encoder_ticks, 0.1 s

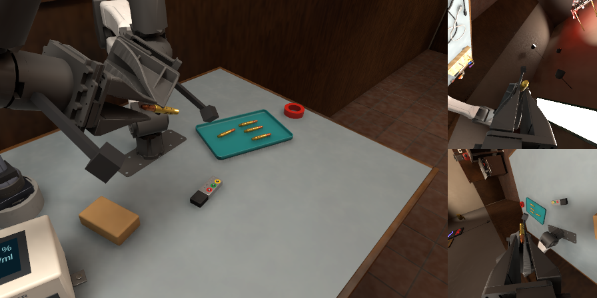R joints 54 0 89 34 59 -104, 295 114 306, 0 88 -47, -9 -47 -88, 19. L joints 24 -63 154 -10 62 -54, 288 143 294, 60 -79 15, 34 41 85, 9. Camera 584 -111 527, -46 64 -62, 79 62 5
2664,2050,3066,2432,2717,868,19,2325,1328,3803,1929,2752,1429,9

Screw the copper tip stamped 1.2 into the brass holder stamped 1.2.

2664,2047,3076,2440,2717,730,19,2325,1328,3803,1929,2752,1429,4
